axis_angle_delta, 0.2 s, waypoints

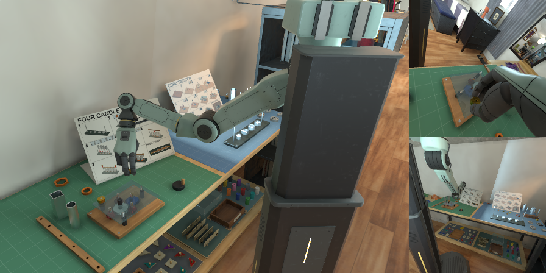R 204 585 131, 1 0 -100, -100 4 -1, 16, tips 19 38 148, 30 73 150, 8 73 150, -13 51 67. Base. Camera -801 357 821, 88 -5 -47, -4 -100 3

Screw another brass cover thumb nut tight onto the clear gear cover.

position: -5.1 0.8 -0.3; rotation: 0.04 0.07 1.00 9.0; gripper: 0.1; thumb: 0.2 2.9 -1.1; index: -0.3 -1.6 -0.6; middle: -0.1 -1.5 -0.7; ring: 0.0 -0.1 0.1
base: 0.0 0.0 0.0
